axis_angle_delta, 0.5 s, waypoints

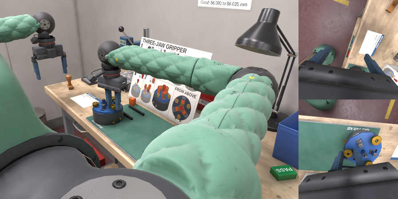R 622 322 84, 0 0 -100, -6 100 0, 31. L 564 628 169, 1 0 -100, 98 -19 1, 105. Camera 11 -320 508, 72 55 -41, 61 -80 0

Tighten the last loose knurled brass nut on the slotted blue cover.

right position: 0.0 0.0 0.0; rotation: 0.00 0.00 1.00 60.8; gripper: 0.0
left position: 0.0 0.0 0.0
